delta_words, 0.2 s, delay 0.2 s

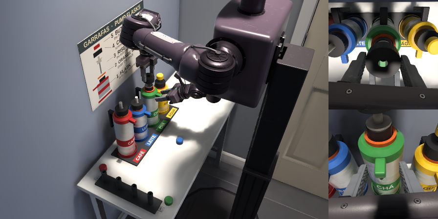R -19 905 1103, -79 48 39, 44 1 90, 50. L -77 808 1131, 0 100 0, 55 0 84, 54. Base. Camera 1111, 0 67 74, 100 0 0

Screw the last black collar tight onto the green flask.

R near 1 tipaway 0 close 37 L down 35 cw 3 close 10 B500500500
